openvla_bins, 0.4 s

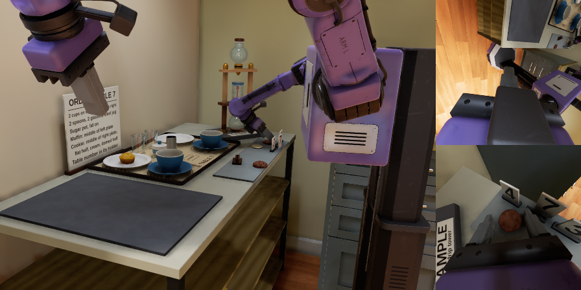R 226 -39 1764, 67 59 45, 38 25 -89, 65. L -175 -57 559, 13 68 72, 36 -71 61, 0. Base. Camera 464, 2 -96 -26

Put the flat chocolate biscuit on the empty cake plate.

130 132 129 128 128 128 168 128 128 128 128 128 128 1 128 128 128
